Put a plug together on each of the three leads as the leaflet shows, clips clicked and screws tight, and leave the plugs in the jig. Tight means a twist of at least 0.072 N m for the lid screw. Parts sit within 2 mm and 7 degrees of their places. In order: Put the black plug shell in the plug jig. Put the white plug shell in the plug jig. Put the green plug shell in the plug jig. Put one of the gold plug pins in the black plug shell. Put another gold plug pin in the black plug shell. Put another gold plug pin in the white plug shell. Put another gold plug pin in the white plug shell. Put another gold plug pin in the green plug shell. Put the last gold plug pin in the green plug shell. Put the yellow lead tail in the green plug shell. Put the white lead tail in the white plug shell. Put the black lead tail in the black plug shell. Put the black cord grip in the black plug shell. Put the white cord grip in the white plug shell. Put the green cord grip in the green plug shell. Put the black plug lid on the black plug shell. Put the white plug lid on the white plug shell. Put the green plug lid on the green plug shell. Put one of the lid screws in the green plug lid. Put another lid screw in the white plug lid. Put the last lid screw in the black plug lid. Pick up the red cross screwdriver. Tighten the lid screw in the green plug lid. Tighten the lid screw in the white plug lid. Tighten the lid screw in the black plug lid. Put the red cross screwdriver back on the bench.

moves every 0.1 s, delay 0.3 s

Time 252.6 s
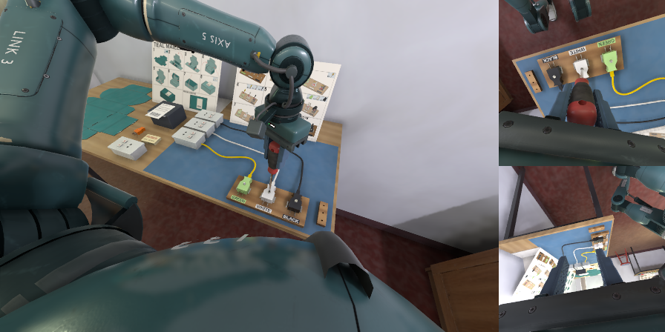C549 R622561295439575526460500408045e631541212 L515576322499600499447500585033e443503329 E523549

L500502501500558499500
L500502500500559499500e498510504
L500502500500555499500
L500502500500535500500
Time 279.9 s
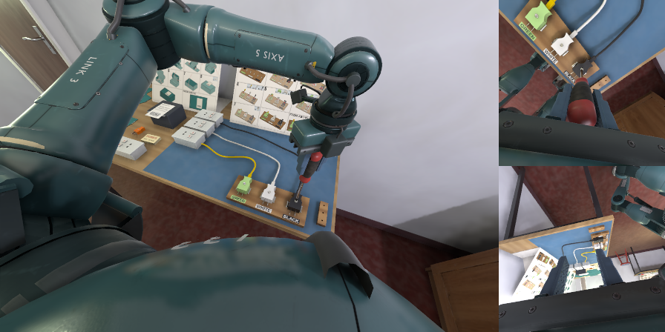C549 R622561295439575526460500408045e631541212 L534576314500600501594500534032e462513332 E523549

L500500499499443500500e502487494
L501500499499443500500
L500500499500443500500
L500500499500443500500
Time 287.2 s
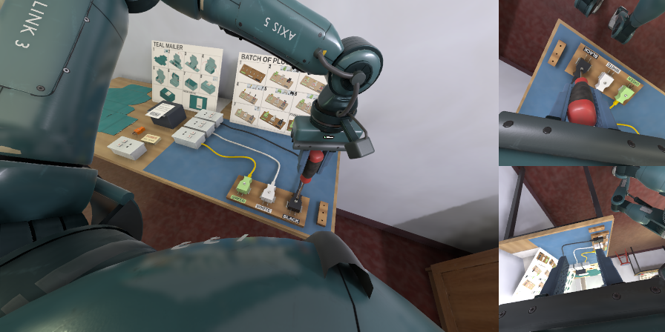C549 R622561295439575526460500408045e631541212 L535576314500600499400500497032e464493321 E523549

L500501500500492500500
L499502500500523500500
L499502500500547500500e496513512
L499502500500558500500
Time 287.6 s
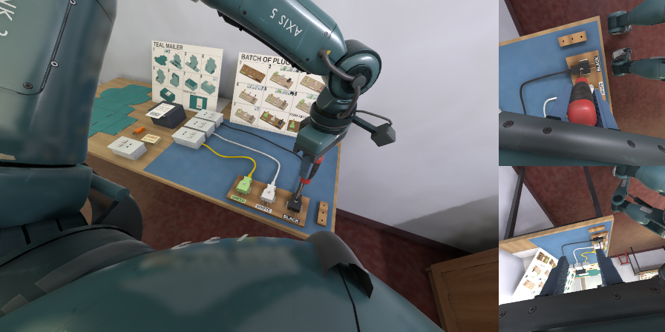C549 R622561295439575526460500408045e631541213 L535576314501600499426500433032e467488317 E523549

L499502500500560500500
L499502500500562500500
L499502501500561500500
L499502501500561500500
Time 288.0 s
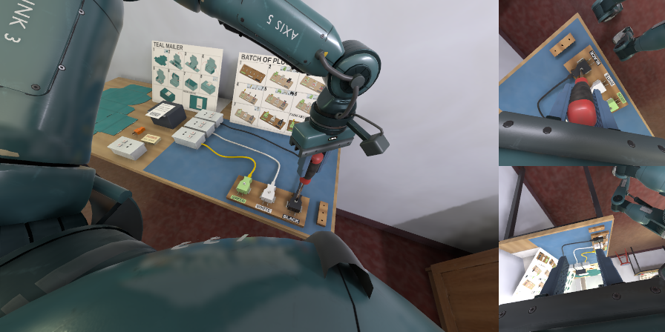C549 R622561295439575526460500408045e631541212 L535577314500600498402500480032e465492320 E523549

L499502501500558500500e498514509
L499502500500537500500
L499502500500515500500
hold
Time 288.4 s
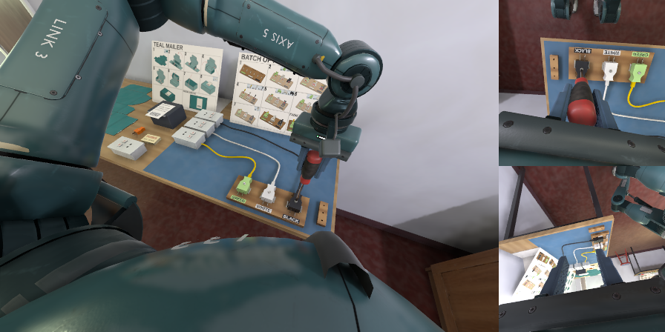C549 R622561295439575526460500408045e631541212 L534576314499600499423500564032e464500326 E523549

hold
L500501500500495500500
L500499501500490500500
L500498501500492500500
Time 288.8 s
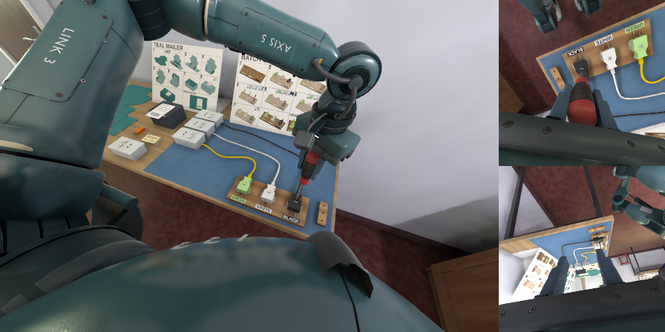C549 R622561295439575526460500408045e631541212 L534577314499600499447500585032e464502327 E523549

L500496501500495500500
L500497500500488500500
L501498500500478500500
L501500500500466500500
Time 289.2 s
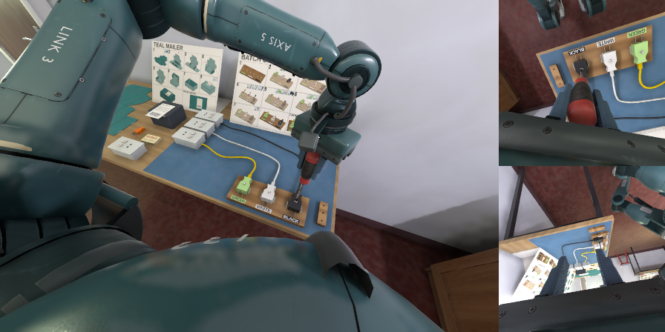C549 R622561295439575526460500408045e631541212 L534576314499600499439500580032e463501327 E523549

L500501500500456501500
L500501499499451501500e503485490
L500500500499450500500
L500499500500450500500
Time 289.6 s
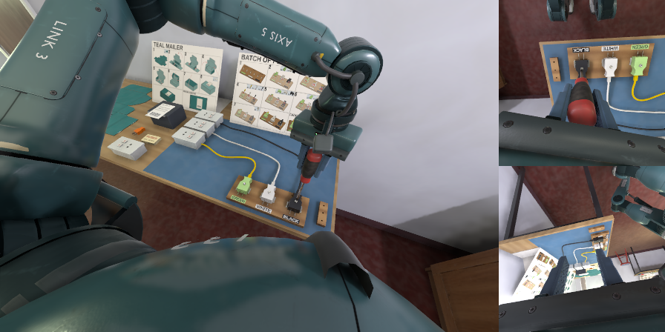C549 R622561295439575526460500408045e631541212 L535576314499600499418500557032e463499325 E523549

L500500499500450500500
L501502499500451500500
L500504500500454500500
L500503500500471500500
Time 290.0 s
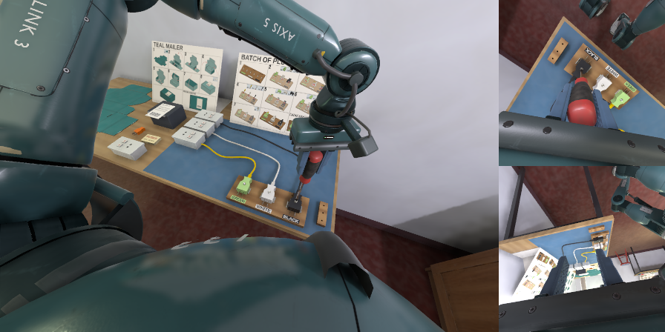C549 R622561295439575526460500408045e631541212 L534576314500600498401500487032e465493321 E523549

L500502500500493500500
L500502501500521500500
L499502501500545500500
L499502501500556500500
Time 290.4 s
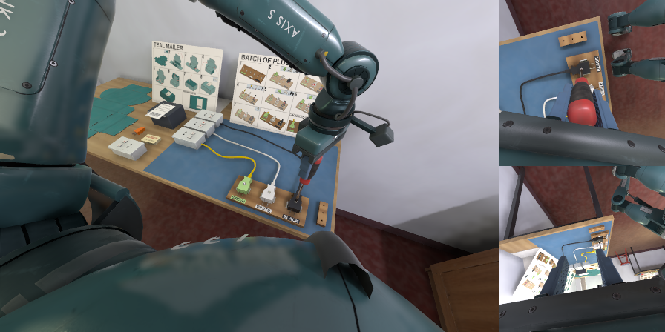C549 R622561295439575526460500408045e631541212 L535577314502600499426501433032e467488317 E523549

L499502500500558500500
L500502500500559500500e498516511
L500502501500559500500
L499502501500558500500
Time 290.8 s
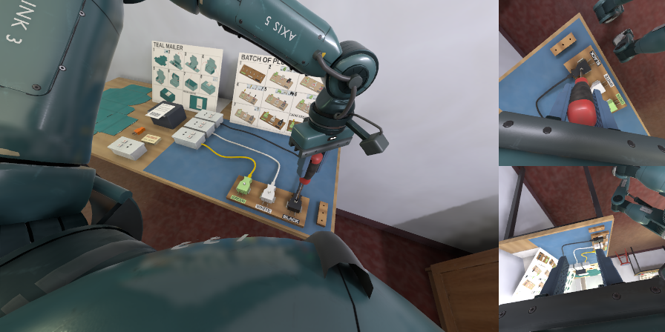C549 R622561295439575526460500408045e631541212 L535577314501600498403500477032e465493321 E523549

L499502500500558500500
L499502500500559500500
L499502501500558500500
L499502501500559500500e499513507
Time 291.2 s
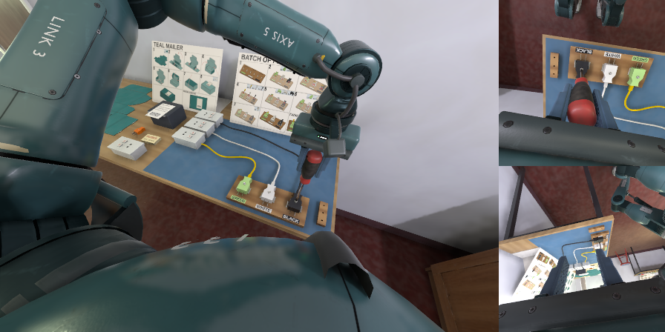C549 R622561295439575526460500408045e631541212 L535577314499600498417500556032e464499325 E523549

L500502501500559500500
L500502500500559500500
L500502501500559500500
L499502501500559499500e497512505
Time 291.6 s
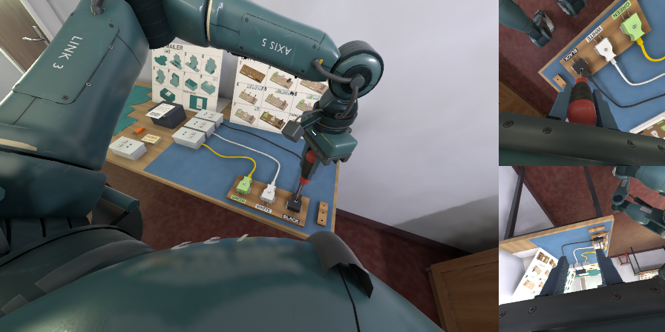C549 R622561295439575526460500408045e631541212 L534577314498600500486500599032e464505329 E523549

L499502501500555499500
L500502500500536500500
L500502500500515500500
hold
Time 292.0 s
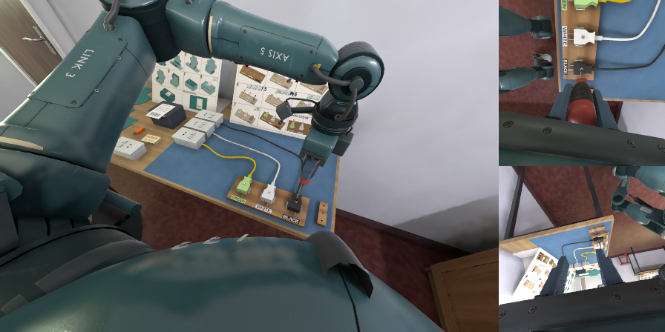C549 R622561295439575526460500408045e631541212 L535577314498600501564500577032e463510331 E523549

hold
L500502500500501500500
L500502500500499500500
L500501501500496500500
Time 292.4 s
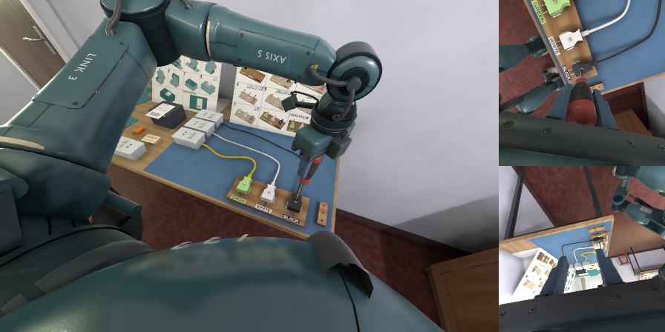C549 R622561295439575526460500408045e631541212 L535577314499600502584500554032e463512332 E523549

L500501501499494500500
L500501501499495500500
L500501501500496500500
hold
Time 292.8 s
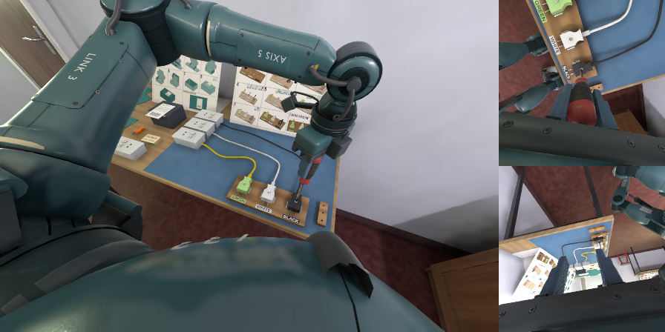C549 R622561295439575526460500408045e631541212 L535577314499600502582500557032e463511331 E523549

L500500500
L500495500
L501490501500498500500
L502490502502488501500
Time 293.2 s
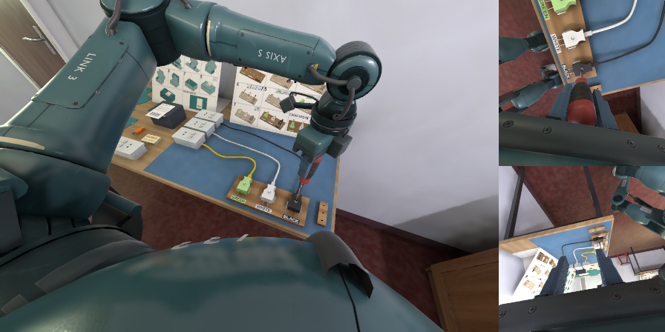C549 R622561295439575526460500408045e631541212 L535577314499600501579500561032e463512332 E523549

L502494503504477503500
L503497504504465506500e517486490
L504498504504457508500e522486488
L505498504504452510500e525490488
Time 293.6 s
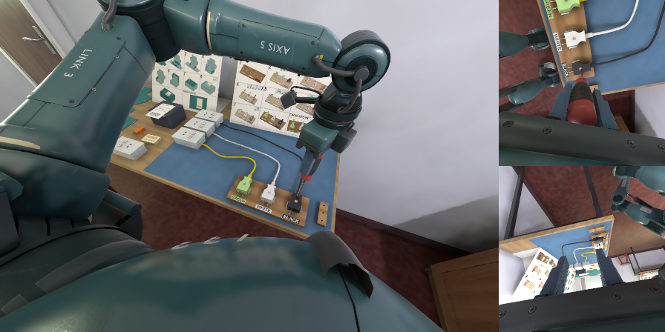C549 R622561295439575526460500408045e631541212 L535573315497600503571500570032e463510331 E523549

L505498504503449511500e525495489
L505497503500448511500e523499491
R499500500 L505497502498447511500
R493500503 L506497501496448511500
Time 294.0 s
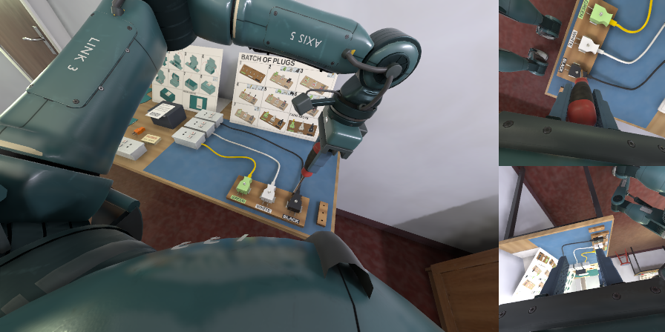C549 R622561295439575526460500408045e631541212 L537573317482598503515500599032e472505326 E523549

R486501506 L508498500494449510500
R476501510 L510497500492447508500
R468501513 L510497501491448506500
R460501516 L511497501490448504500e485504509
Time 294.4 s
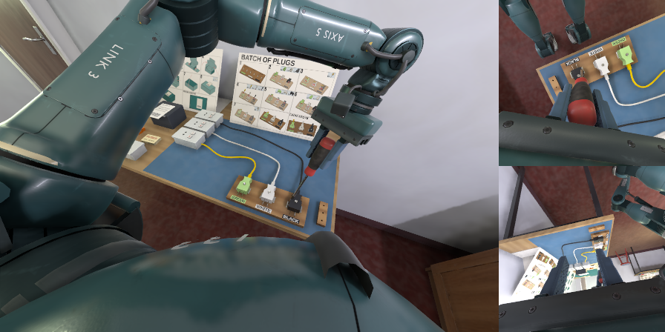C549 R620561296439575526460500408045e631541212 L539571317473594480441500581032e480506323 E523549

R454501519 L513496502489447503500e478500509
R452501520 L515496503489449500500
R450501521 L515496504489448498500
R450501520 L515495506489448496500
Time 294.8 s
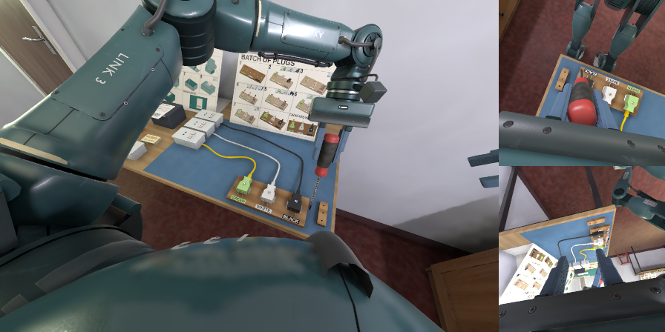C549 R606562302439575526460500408045e631542215 L544570317492588453401500516032e477510326 E523549

R450501520500500501500 L515495508490449494500
R452502520e495500527 L514496508493455493500
R456504518 L511496508495463494500
R463508515 L508497506497472495500
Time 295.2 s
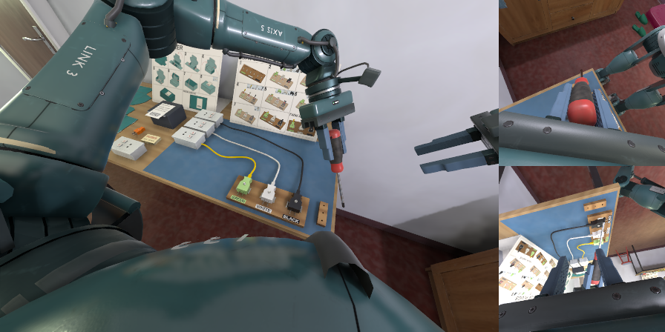C549 R585562311439575526460500408045e630544224 L551569319535579449418500443032e463508330 E523549

R470514512 L505498504498481496500
R476520510 L502499502499491498500
R480521508
R485518506
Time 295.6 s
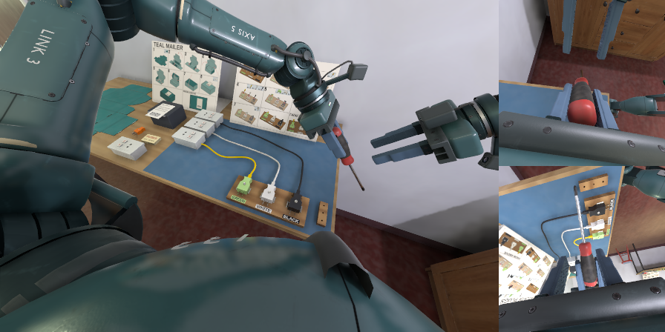C549 R567565318439575526460500408045e628545236 L555568322563572469456500410032e451502329 E523549

R490513504500500500460
R495507502500500500460
R498503501500500500460
R500500500500500500466
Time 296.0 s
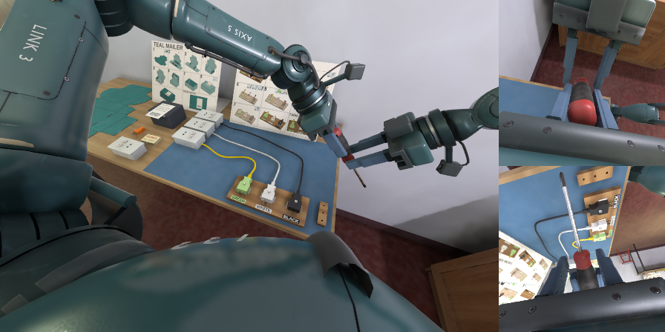C549 R559573322439575526460500408045e625548241 L555567323565571472460500408032e450501328 E523549

hold
hold
hold
hold
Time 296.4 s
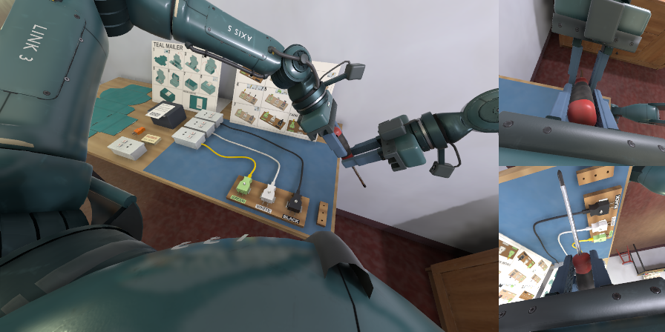C549 R558574322439575526460500408026e625549242 L555567323565571472460500408032e450501328 E523549

L500500500500500500518
hold
hold
hold
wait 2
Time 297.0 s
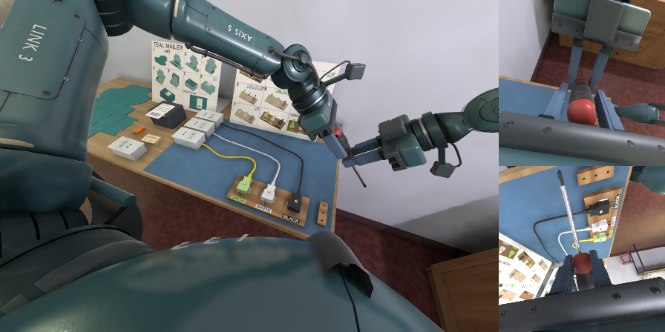C549 R559574322439575526460500408026e625549242 L555567323565571472460500408048e450501328 E523549

L498497501
L493492502
L486485505
L480479508
L473474511
L466471513501500501500
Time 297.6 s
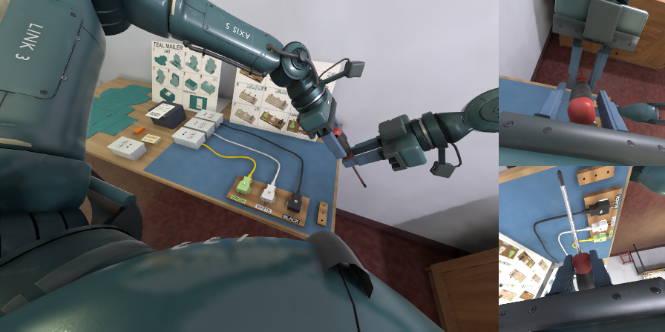C549 R559574322439575526460500408026e625549242 L554566323565571472460500408050e449500328 E523549

R500502501500497499500 L459480514502500504500
R500506503499492496500 L452499514504500510500
R501512507498484492500 L448513514505500514500e471502492
R502517511498476488500 L447518513505500514500e469513497
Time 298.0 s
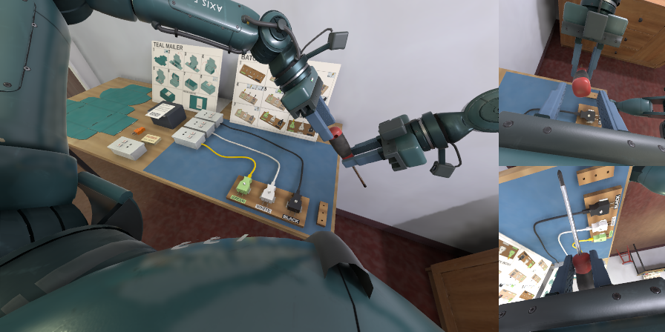C549 R559574322439575526460500408026e625549242 L543555328565571472460501408050e437497325 E523549

R503522515499469484500 L447520514505500514500e469518499
R504527518500462480500 L446520513506500515500e469522499
R506529521503458479500 L446519514506500515500e471521497
R507530523507456479500 L446519514506500515500e473519495
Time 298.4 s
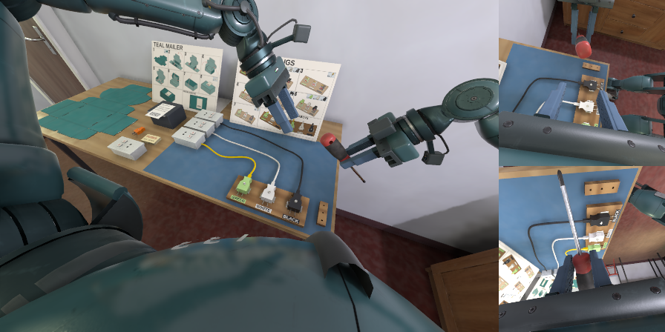C549 R559579325443581511482500402026e621549251 L522557334553582478460500408050e424497321 E523549

R508530524511455479500 L445519513506500515500e475519494
R507529526514455481500 L445518513506500515500e476519492
R506530524514460485500 L446518513506500515500e478519492
R504533522513467489500 L447518513506500515500e479519491
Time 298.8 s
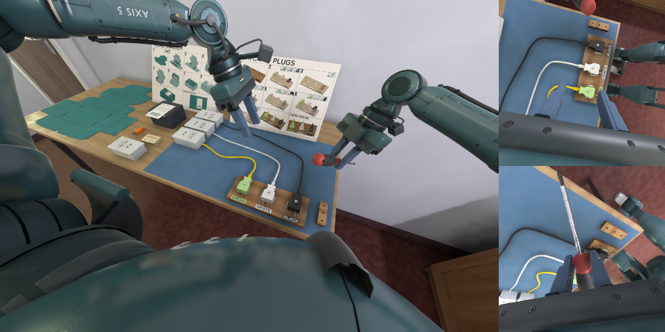C549 R561591333469594487541501409026e606546270 L499565340535593485460500408050e411506320 E523549

R502535516510478493500 L451516512505500513500
R501535508505490497500 L457513510504500512500e485515492
R501530503 L466510509504500510500e490513495
R501523500 L476508506503500507500
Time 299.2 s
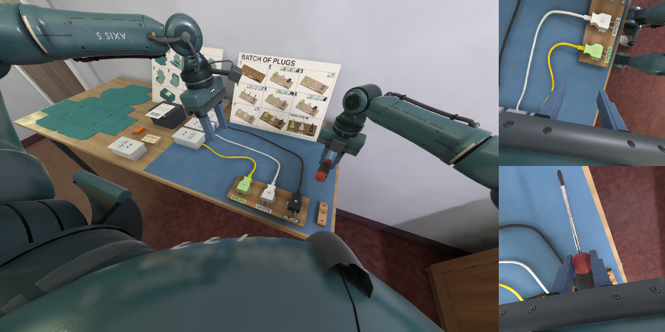C549 R563604343497600496584500446026e598547277 L477573346515599494460501408050e400514316 E523549

R500515500 L486505504502500504500
R500510500
R500506500 L499500500500500501500
R500503500
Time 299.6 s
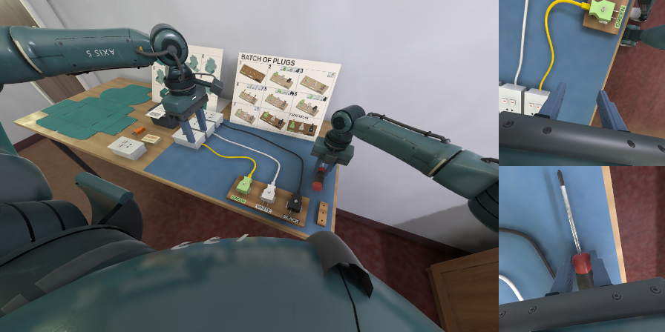C549 R564617345500600500589500454026e596552277 L462577349502600500460500408050e395520313 E523549

hold
hold
hold
R500502500500500500516
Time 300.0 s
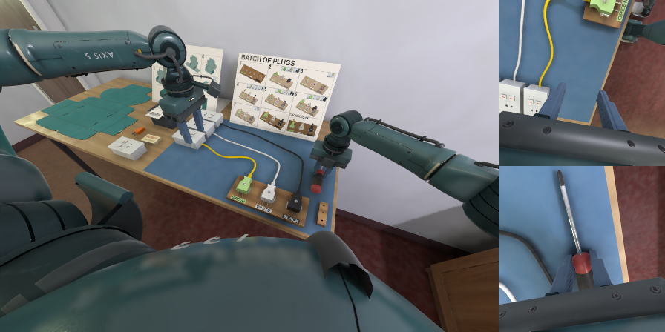C549 R564619345500600500589500454026e595554278 L460577350500600500460500408050e395520313 E523549

hold
hold
hold
R500499500
R500493500
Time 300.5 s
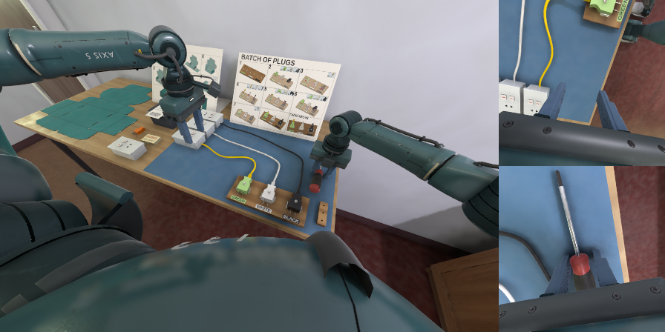C549 R564620345500600500589500454040e595554277 L460577350500600500460500408050e395520313 E523549

R500483500e503489501
R500471500e505484500
R500462500e506480499
R500460500e504481500
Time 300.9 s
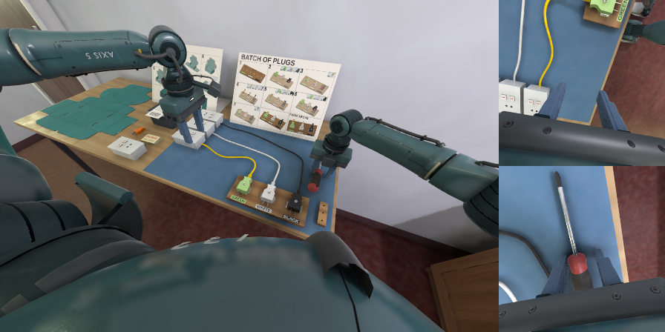C549 R564618345500600500589500454042e595554277 L460577350500600500460500408050e395520313 E523549

R500462500e502482501
R500470500e501485501
R500479500e501489500
R500490500
